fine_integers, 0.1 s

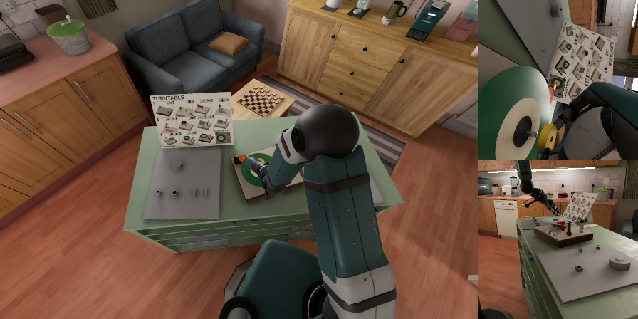R 437 376 145, 71 0 -71, -1 100 0, 19, tips 15 23 124, 15 69 125, 7 45 62. Base. Head 32 58. Camera -2 210 903, 45 28 -85, 53 -85 0
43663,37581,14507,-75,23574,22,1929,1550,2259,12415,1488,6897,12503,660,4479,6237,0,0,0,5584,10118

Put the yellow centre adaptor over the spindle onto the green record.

43663,37606,14090,-105,23593,55,416,1628,3560,12132,1662,5608,12206,660,4481,6228,1,0,-1,5613,10122
